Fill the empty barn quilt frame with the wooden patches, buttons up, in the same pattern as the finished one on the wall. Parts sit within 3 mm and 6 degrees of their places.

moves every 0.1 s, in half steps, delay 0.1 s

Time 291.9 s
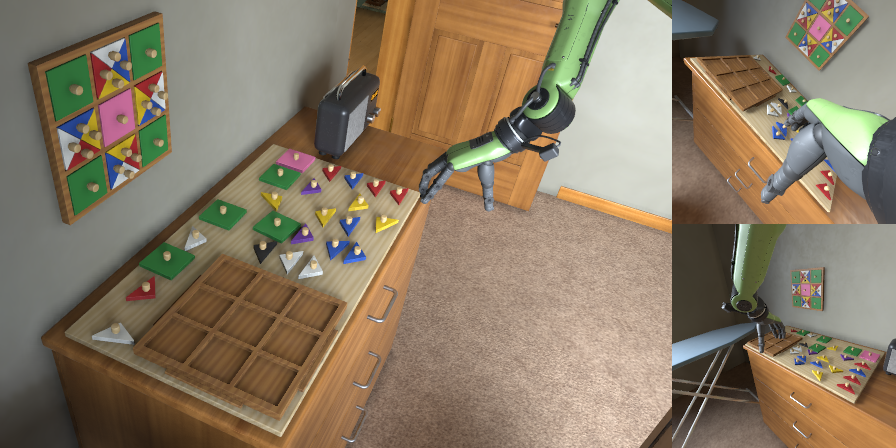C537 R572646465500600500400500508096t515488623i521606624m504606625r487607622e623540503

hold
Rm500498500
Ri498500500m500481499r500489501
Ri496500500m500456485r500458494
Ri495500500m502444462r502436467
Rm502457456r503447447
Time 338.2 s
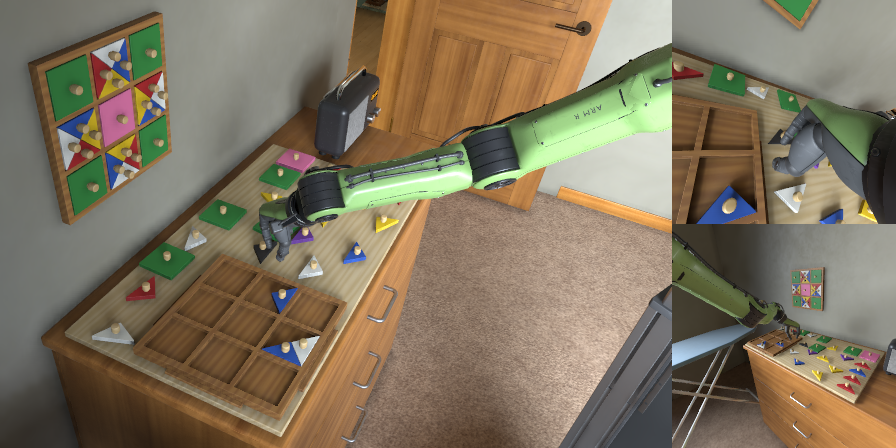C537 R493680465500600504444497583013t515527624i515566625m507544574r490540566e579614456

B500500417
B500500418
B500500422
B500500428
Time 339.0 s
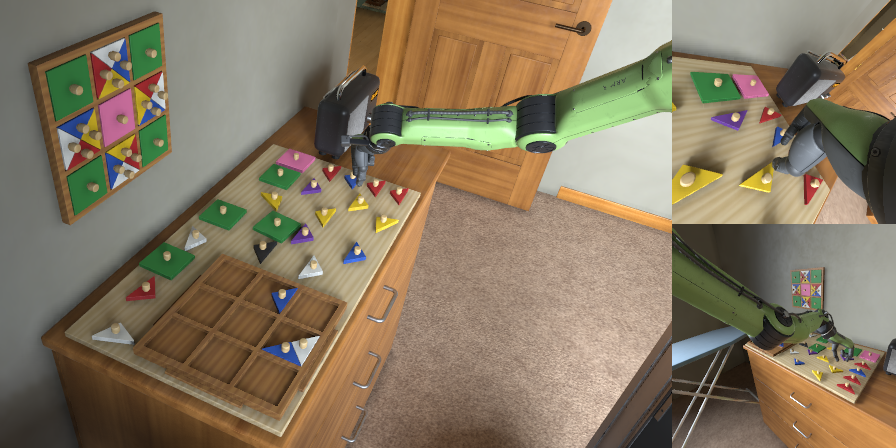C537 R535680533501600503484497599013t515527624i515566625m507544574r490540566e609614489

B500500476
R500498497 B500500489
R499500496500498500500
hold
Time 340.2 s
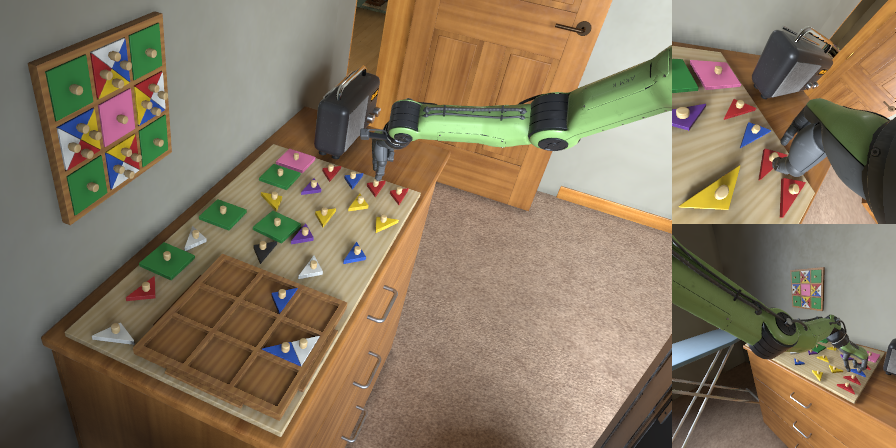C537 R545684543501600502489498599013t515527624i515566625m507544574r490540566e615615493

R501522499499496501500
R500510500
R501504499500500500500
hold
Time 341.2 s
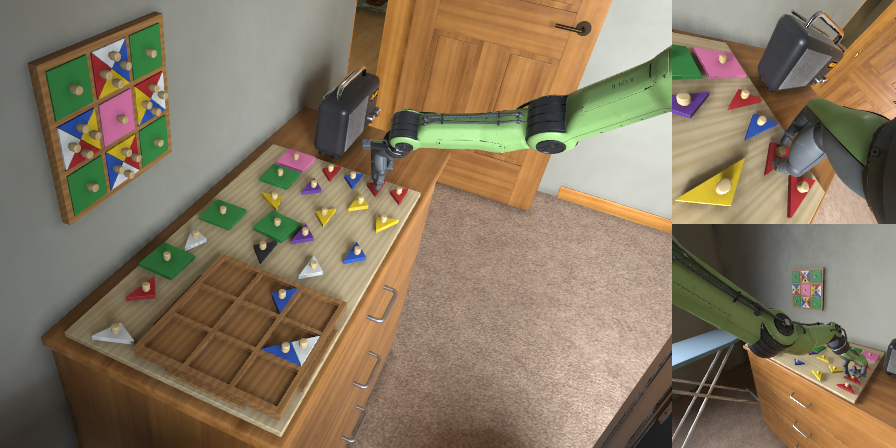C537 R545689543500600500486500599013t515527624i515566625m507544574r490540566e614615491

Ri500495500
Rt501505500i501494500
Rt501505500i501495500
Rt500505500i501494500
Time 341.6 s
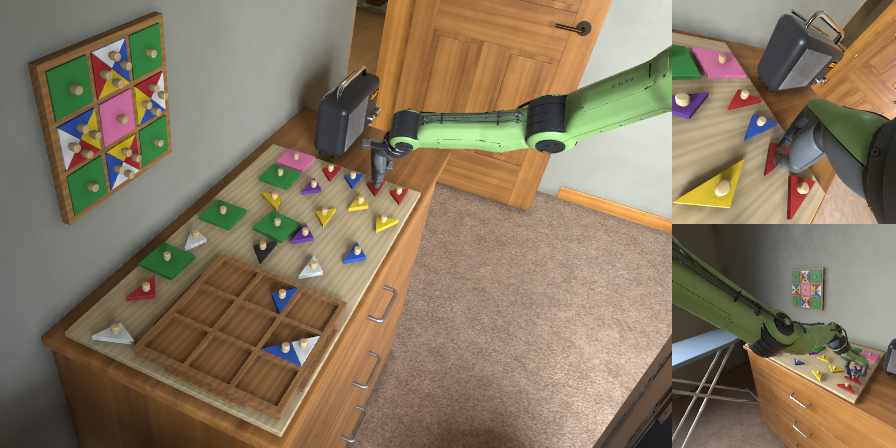C537 R545689543500600500486500599003t515534625i516560626m507544574r490540566e614615491

Rt500502499i500497499
R500498500m500499498r500500499
R500490500501500499500r500500498
R499474499504500499500
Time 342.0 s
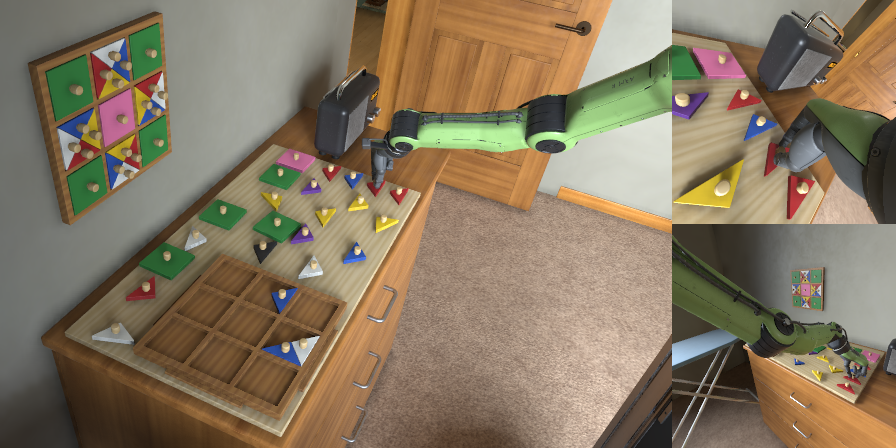C537 R545689543500600500486500599003t515533625i516559626m507544573r490540565e614615491

R494452486506498497500
R489438469506492494500
R475452440500480492500
R464478415494470489500
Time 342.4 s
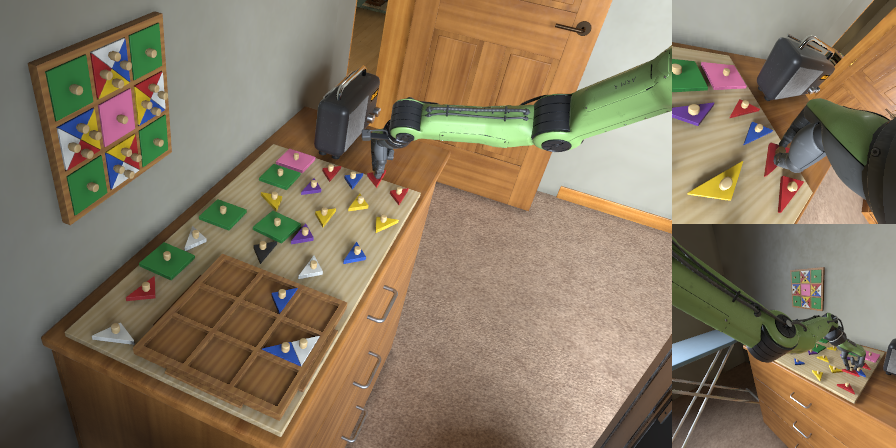C537 R544679539503600504482497598003t515533624i516559626m507543572r490540564e617615493

R457496399490466490500
R455498398490464490500
R458498398490464493500
R460498396492462494500
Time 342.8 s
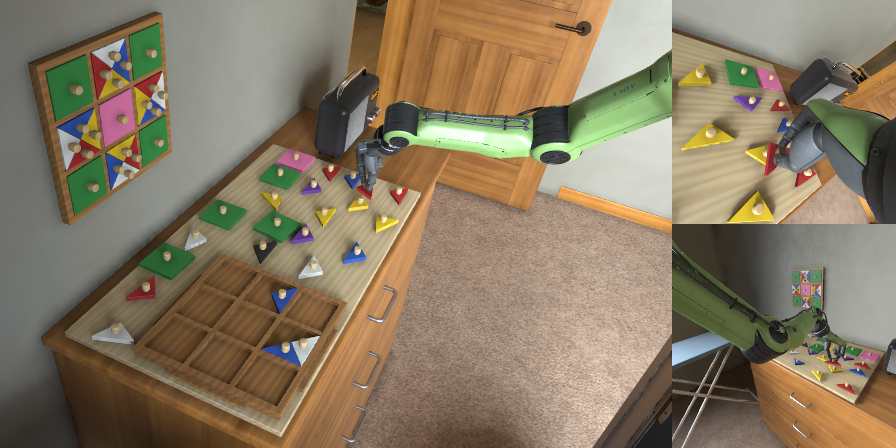C537 R535677517510599499456505590003t515533624i516559626m507543572r490540564e615620486

R460498396490462496500
R460498396490462496500
R461500395492462497500
R464500395493462499500
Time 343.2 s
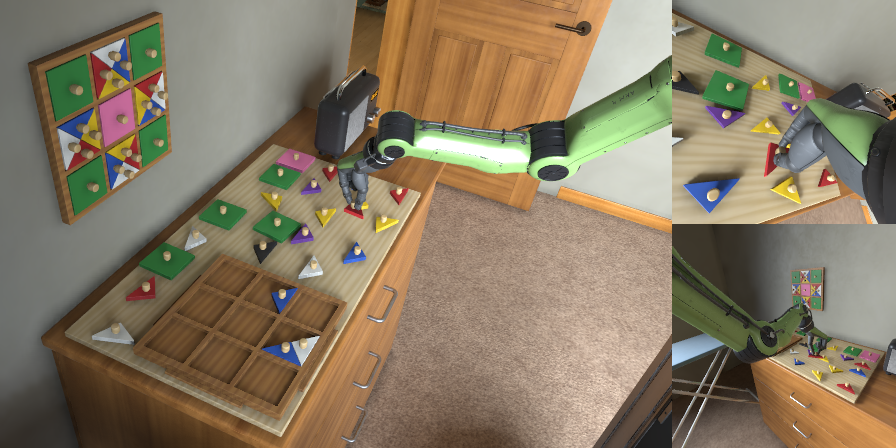C537 R528677499514599497437511577003t515533624i516559626m507543572r490540564e613623479

R465500397492462500500
R465500397493462501500
R465500397493462501500
R467500395494462503500
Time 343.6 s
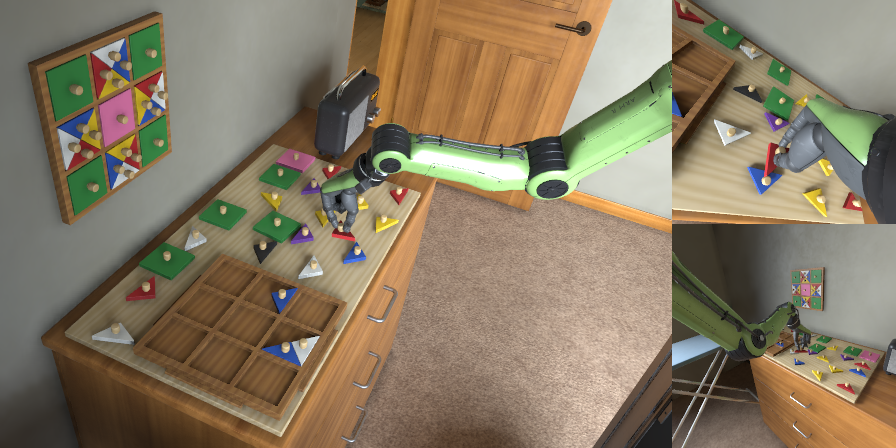C537 R521677478515599496418514556003t515533624i516559626m507543572r490540564e609626469

R468502397496462504500
R470502395496462504500
R471504397497462506500
R472504395497462508500
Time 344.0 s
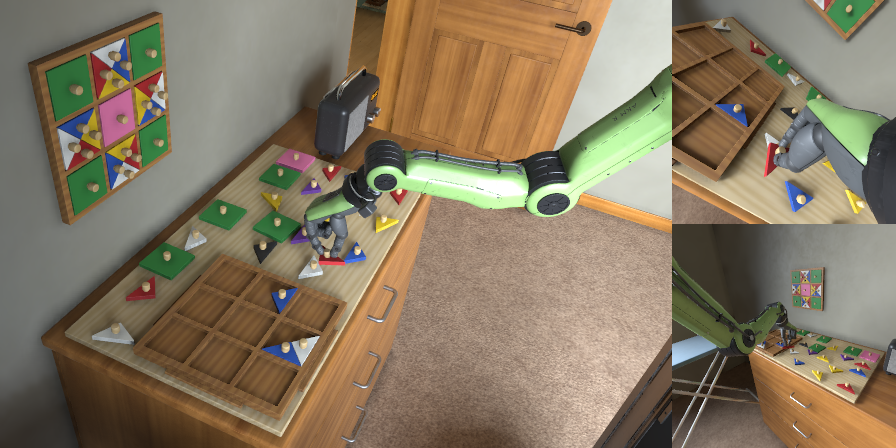C537 R515677457513599497406514532003t515533624i516559626m507543572r490540564e606627457

R472504395499464510500
R474504397499464510500
R475502398500464511500
R477502402500466511500
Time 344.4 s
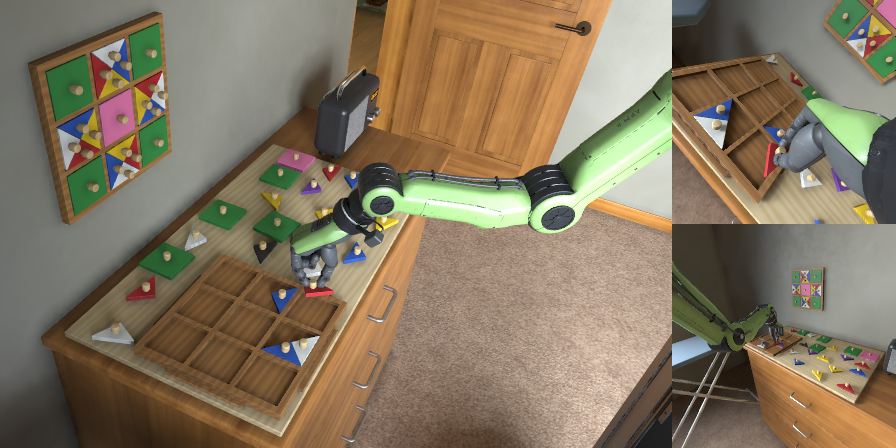C537 R509678434506600499400506503003t515533624i516559626m507543572r490540564e603627443

R484506418501472510500
R488508436500478508500
R493514462500488506500
R496516482500494503500
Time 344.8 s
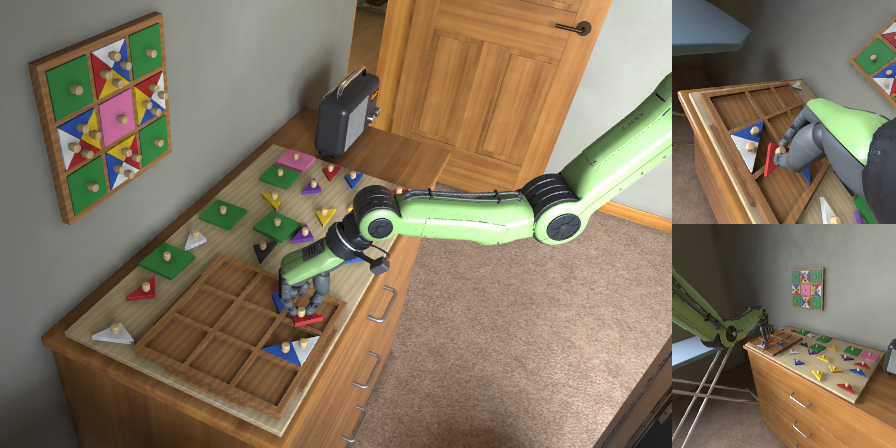C537 R506679421501600501401501487003t515533624i516559626m507543572r490540564e601626437

R500512494
R500504497
hold
hold
hold
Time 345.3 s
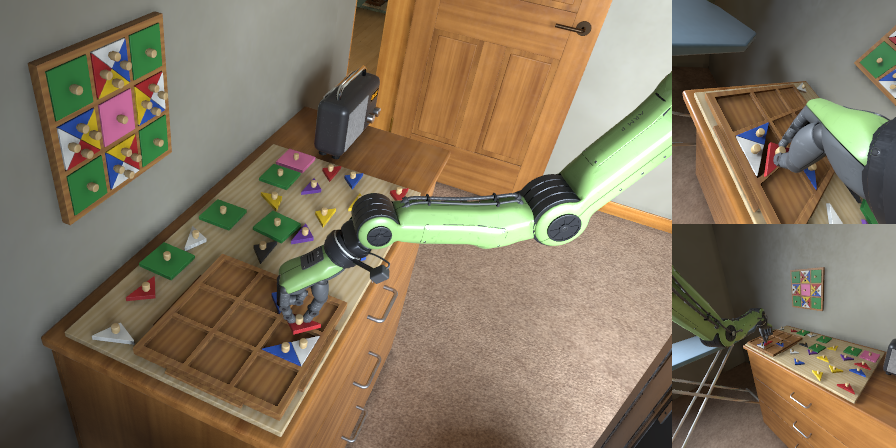C537 R505681420500600501401500486003t515533624i516559626m507543572r490540564e601625436

R499504499499502501500
R499508499496504501500
R499514499496504501500
R499516499497504503500
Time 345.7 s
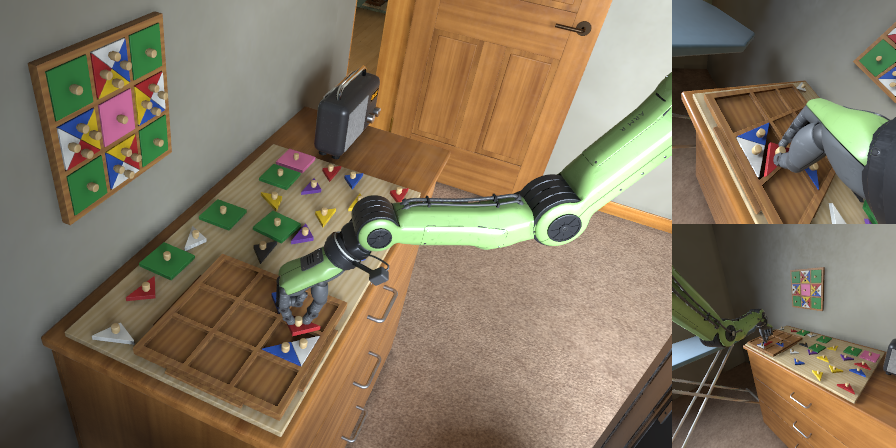C537 R505683419499600499401499488003t515533624i516559626m507543572r490540564e601625436

R497516500499502501500
R500518500
R501514501
R503512503
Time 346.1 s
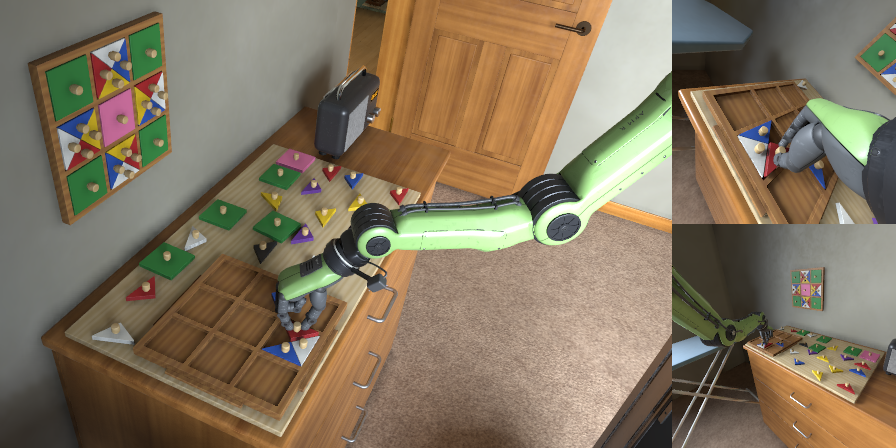C537 R505686419499600498401498489003t515533624i516559626m507543572r490540564e601625436

hold
hold
R500500500
hold
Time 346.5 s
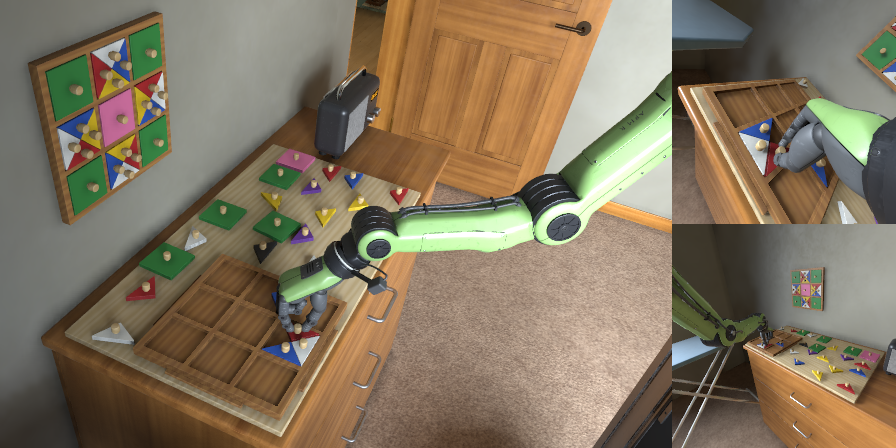C537 R505687420498600498401498489003t515533624i516559626m507543572r490540564e601625436

hold
Rt500501500i500499500
R500498500t500501500i500499500
Rt500498500i500502500
R500496500t500497500i500503500
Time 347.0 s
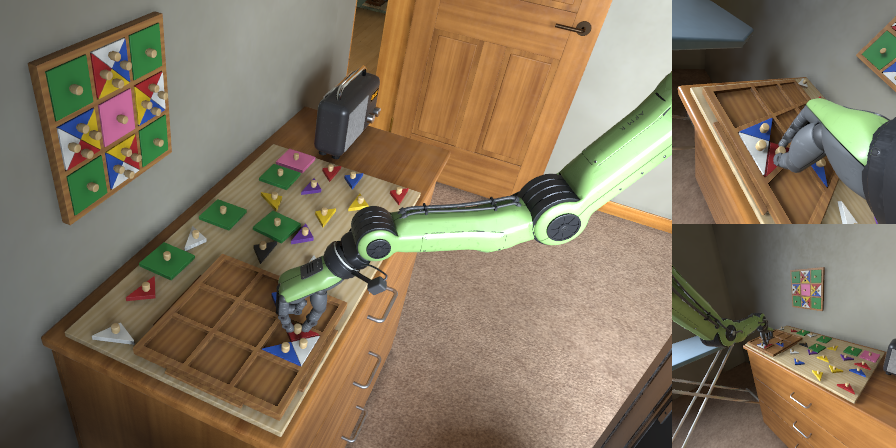C537 R505687420498600498401498489003t515533625i516559626m507543572r490540564e601625436

R501488499t500496500i499504500
R503476503500502500500t500495500i499507500m500500501r500500501
R511468526500508497500t500497500i499505500
R519466554499518493500r500500502
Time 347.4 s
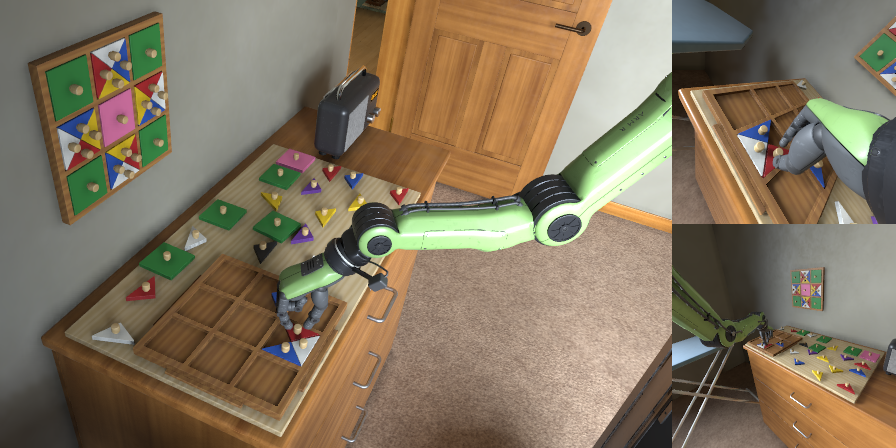C537 R505684420498600498401498489009t515529625i515563626m507543572r490540564e601626436

R531476582497526491500m500500501
R536490599497532491500
R543500606500536492500
R544500608500536492500
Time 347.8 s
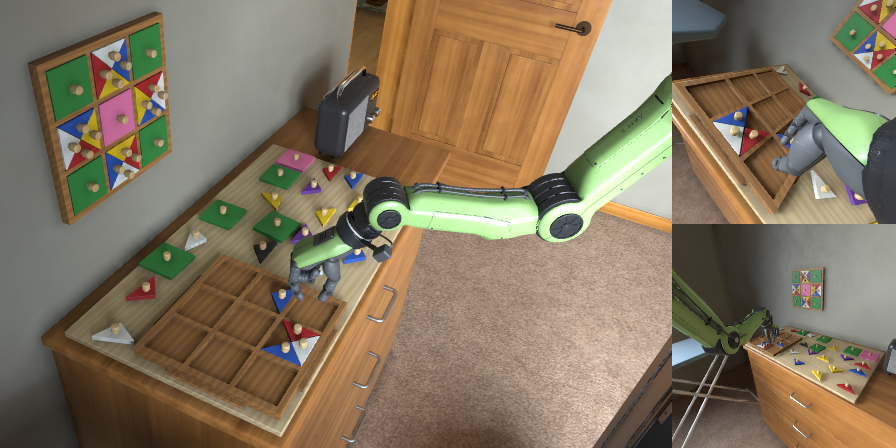C537 R512679437503600497401504509012t515527625i515566626m507543574r490540566e608630447

R547500608501538493500
R549500606503538494500
R550500605503536497500
R552500604504536499500
